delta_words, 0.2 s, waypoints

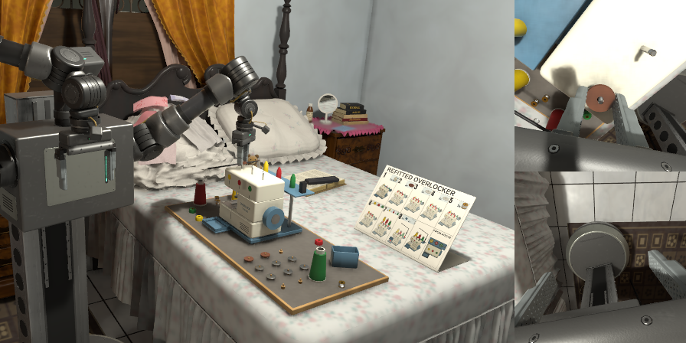R -379 410 1137, 0 100 0, -69 0 -72, 110. L -20 559 1880, 0 100 -1, -44 -1 -90, 31. Base. Camera 1529, 2 30 95, 100 -7 0

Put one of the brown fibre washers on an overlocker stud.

R right 0 L left 1 down 17 tipaway 0 close 31
